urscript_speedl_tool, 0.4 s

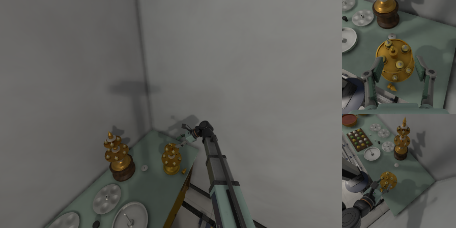R 48 618 565, -76 64 7, 9 0 100, 64. Base. Camera 909, 0 56 83, 100 0 0

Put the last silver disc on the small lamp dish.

speedl(in_tool([0.138, -0.041, 0.149, -0.32, 0.00, 0.27]), a=5)
rq_move(86)
set_base([0.000, 0.000, 0.000])
